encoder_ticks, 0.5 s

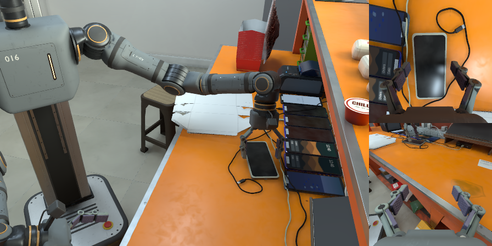R joints 41 -6 61 62 -85 105, 639 44 51, 12 92 -37, 99 -13 0, 100. L joints 44 46 55 48 -97 -51, 576 545 27, 26 -17 -95, -49 -87 2, 93. Torso joints 538. Camera 1100 -26 650, -72 41 -56, 50 87 0
2517,1980,2742,2752,1080,3245,100,2554,2576,2679,2597,944,1465,93,538

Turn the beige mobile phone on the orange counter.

2517,1981,2741,2753,1080,3244,100,2533,2574,2681,2601,966,1464,93,538
